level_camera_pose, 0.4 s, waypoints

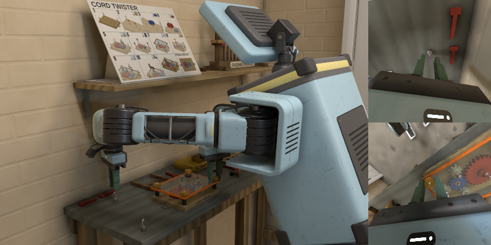R 106 475 1295, 0 100 0, -86 0 -51, 24. L -247 475 1221, 0 100 -1, -52 1 86, 24. Base. Camera 540, 0 21 98, 100 1 0
R527619574500600500414500449024 L438619555500600499448501586024 B500500500

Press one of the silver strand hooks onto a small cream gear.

R526618574500600500413500450036
